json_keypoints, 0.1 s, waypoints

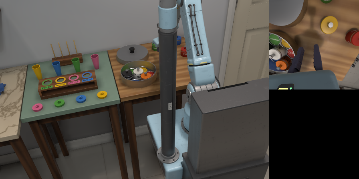R 586 11 968, 32 13 -94, 38 -92 0, 29. Base. Camera -740 396 1798, 77 -12 -63, -21 -97 -8
{"arm": {"points": [547.3, -5.0, 1080.1, 576.7, 32.9, 967.5, 595.2, -11.9, 967.7]}, "base": [0.0, 0.0, 0.000]}

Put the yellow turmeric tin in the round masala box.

{"arm": {"points": [592.3, -46.8, 1074.6, 625.9, -11.1, 962.4, 640.7, -57.3, 962.6]}, "base": [0.0, -0.2, 0.000]}
